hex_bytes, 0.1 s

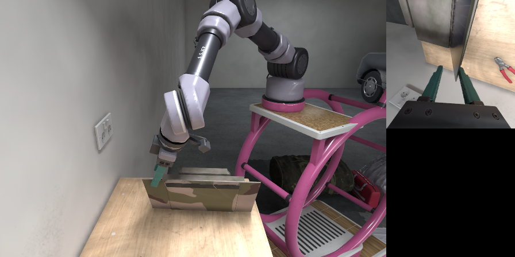R -101 380 608, -34 87 36, -6 36 -93, 40. Camera 552, 0 37 93, 100 1 0

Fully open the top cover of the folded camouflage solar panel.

8228EF81B86D7747D9812
